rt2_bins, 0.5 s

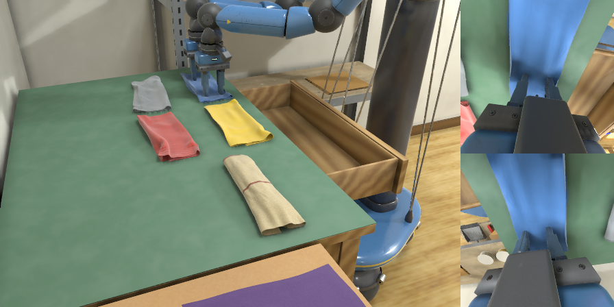R 521 -221 815, 0 0 -100, 100 -4 0, 36. L 527 -73 815, 0 0 -100, -100 4 0, 37. Base. Camera 919 1103 1312, -31 -81 -50, -93 36 -2

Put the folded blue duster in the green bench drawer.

0 118 129 128 128 128 128 155 118 128 128 128 129 128 154 128 128 128
